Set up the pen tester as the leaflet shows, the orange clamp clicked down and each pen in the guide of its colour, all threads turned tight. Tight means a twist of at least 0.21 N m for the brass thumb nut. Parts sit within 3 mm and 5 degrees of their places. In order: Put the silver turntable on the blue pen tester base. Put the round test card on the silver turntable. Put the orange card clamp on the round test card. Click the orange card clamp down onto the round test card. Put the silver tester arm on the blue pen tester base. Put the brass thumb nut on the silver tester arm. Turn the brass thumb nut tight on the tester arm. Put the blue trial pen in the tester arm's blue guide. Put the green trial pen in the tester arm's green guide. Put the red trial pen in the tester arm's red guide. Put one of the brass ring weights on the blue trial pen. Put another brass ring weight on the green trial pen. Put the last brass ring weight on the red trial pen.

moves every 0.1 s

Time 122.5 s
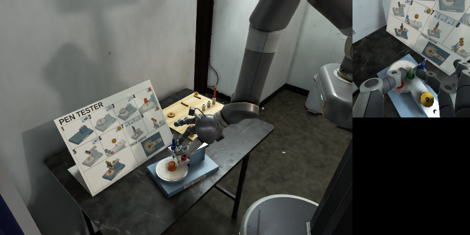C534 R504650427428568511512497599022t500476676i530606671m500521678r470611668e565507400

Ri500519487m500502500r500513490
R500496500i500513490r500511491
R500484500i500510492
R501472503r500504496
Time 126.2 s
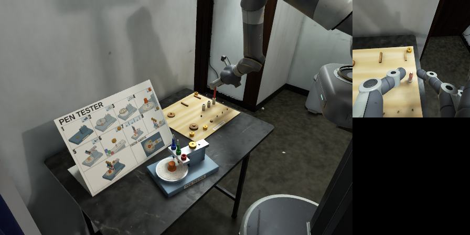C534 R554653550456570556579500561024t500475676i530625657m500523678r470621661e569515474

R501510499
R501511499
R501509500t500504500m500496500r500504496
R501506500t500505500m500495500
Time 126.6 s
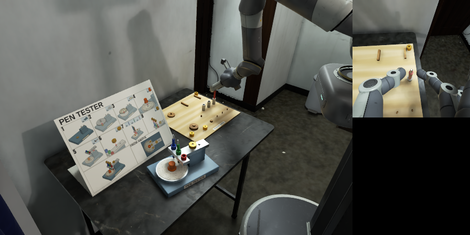C534 R555658550457571556579500561023t500476676i530625657m500522678r470621661e568518475

R500503499t500505500m500495500
Rt500505500m500495500
R500501500t500505500m500495500
Rt500505500m500495500
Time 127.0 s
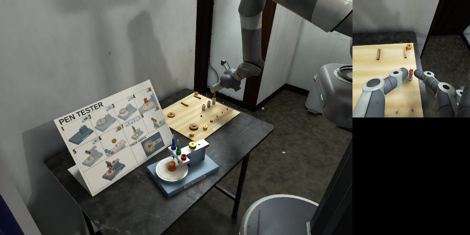C534 R555659550457571556579500561011t500482676i530625657m500516678r470620661e568519476

Rt500505500m500495500
Rt500501500m500499500
Rt500504498i500498502m500493497r500504497
Rt500508496i500493506m500486493r500499500
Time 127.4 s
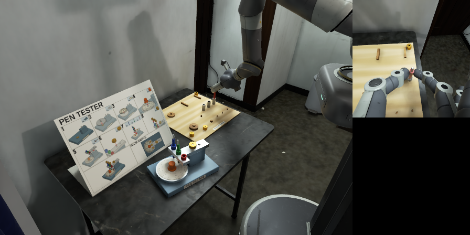C534 R555659550457571556579500561007t500484676i530624657m500514679r470620661e568519476

R500498500t500511495m500482492r500495504
R500494500i500492506r500492506
R500486500i500492506r500492506
R500476499500499500500i500492506r500492506e507479491
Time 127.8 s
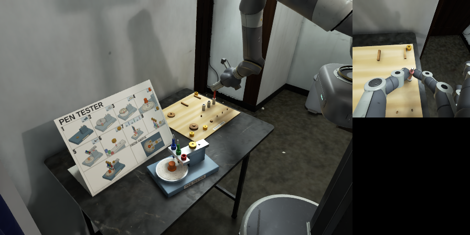C534 R555656550457571556579500561004t500485675i530615664m500513678r470614666e569516475

R499463496500497500500i500492505r500492505e513467487
R497455491500495500500i500492505r500492505e520458484
R493456480500492500500i500492505r500493504e522458481
R490463469500489500500i500492505r500493504e519463478
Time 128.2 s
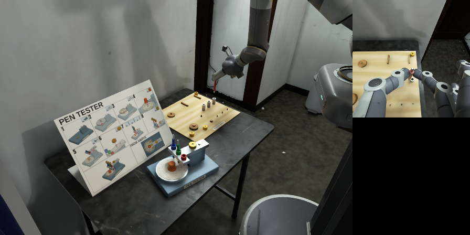C534 R553638545453571553574500567004t500485675i530606671m500513678r470605671e576500468

R486472461501487500500i500492504r500494503
R484481456501486500500
R484487453500485500500r500496502e509483481
R484491452500484500500i500496502r500496502e507487482
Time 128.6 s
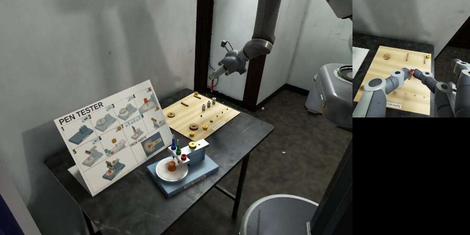C534 R547628526443570542559499581004t500485675i530598675m500513678r470599675e582489458

R483494451500484500500e506490485
R483496451500483500500e504492486
R483497452501483500500
R483498452501484500500
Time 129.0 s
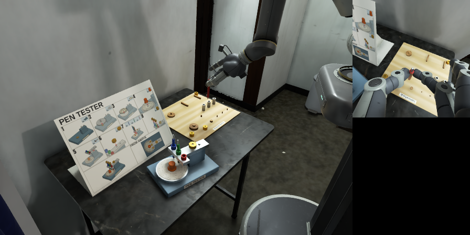C534 R539626504434570528536497593004t500485675i530595677m500513678r470596676e583485450

R483497451500484500500
R483497452500485500500e501495484
R483498452500486500500e500496481
R483499451500487499500e500496482
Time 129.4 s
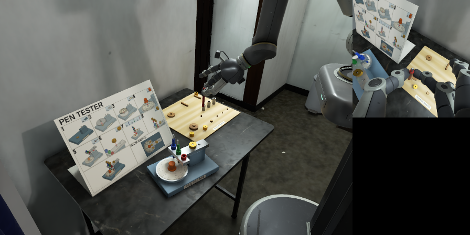C534 R531625482430570513514496599004t500485675i530595677m500513678r470596676e584482443

R483498451500489499500e501496481
R483498451500490500500e501497479
R483499451500493500500e501498475
R483500450e501498471
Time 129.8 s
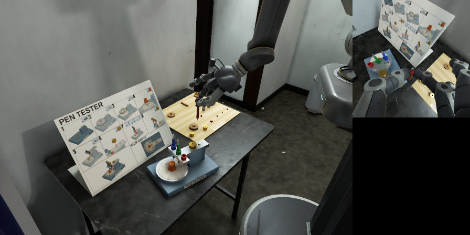C534 R523624459429571503500495600004t500485675i530595677m500513678r470596676e585480433

R483500450499499500500e501499469
R483500450
R483501451
R483502451
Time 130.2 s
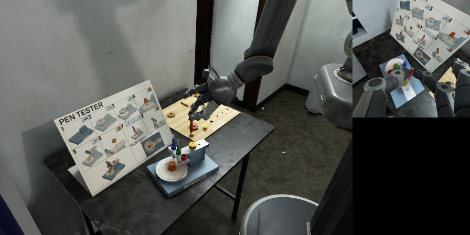C534 R515624437429571502499496600004t500485675i530595677m500513678r470596676e585480419

R484504455
R487507461
R492512475e491512476
R496515488e487514483
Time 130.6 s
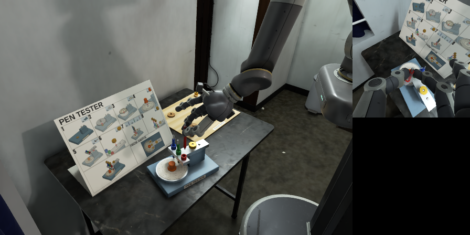C534 R509628420429571502499496600004t500485675i530595677m500513678r470596676e583484407

R499511497e491510493
Re497504499
hold
R500499500
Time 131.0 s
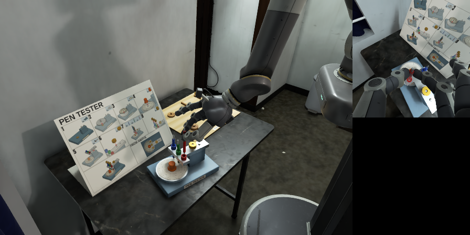C534 R509630420429571502499496600004t500485675i530595677m500513678r470596676e581486405

R500501500
R499505500501500502500
R499510500501500503500
R499514500
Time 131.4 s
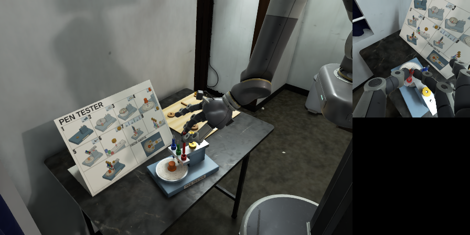C534 R509633419428569502499495600004t500485675i530595677m500513678r470596676e578489404

R500518501500501501500
R501519501
R501519500
R500519500
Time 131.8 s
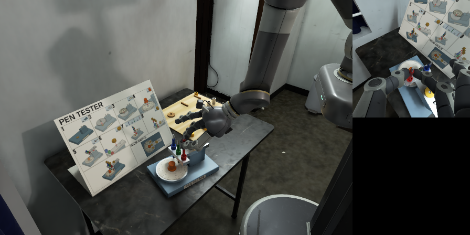C534 R509641420427568503500495600004t500485675i530595677m500513678r470596676e571497402

R500519500
R500520500
R501518500
R500511500
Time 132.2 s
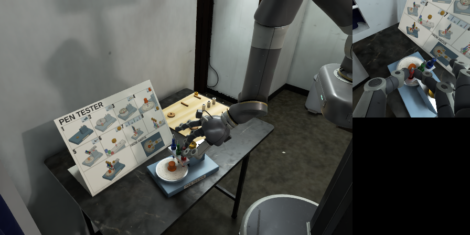C534 R509650419427568503500495600004t500485675i530595677m500513678r470596676e565505401

R500503500
hold
hold
R500499500t500508497m500487495r500499500
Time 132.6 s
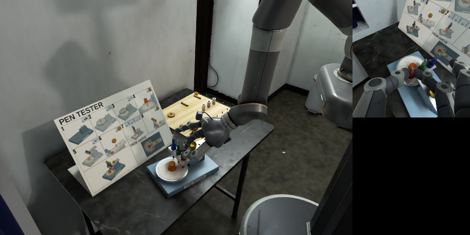C534 R509650419427568503500495600004t500485675i530595677m500513678r470596676e565506401

Rt500503499m500496498
Rt500499500m500501500r500501500
Rt500498500m500502500r500501500
Rt500496500m500503500
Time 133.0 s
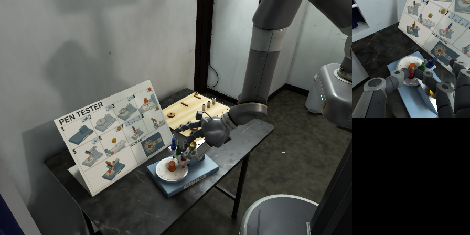C534 R509650419427568503500495600008t500484675i530595677m500515678r470596676e565506401

Rt500495500m500503500
Rt500492500i500515492m500507500r500514492
Rt500494500i500519490r500521487
Ri500519489r500520487
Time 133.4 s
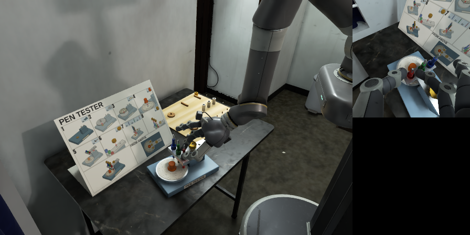C534 R509650419427568503500495600020t500477676i530606671m500520678r470607670e565506401

R500495501i500514490r500515489
R500483500i500512490r500510492e511484501
R502471503t500495500m500505500r500507494e520472504
R505463513500501499500i500509492e526464512
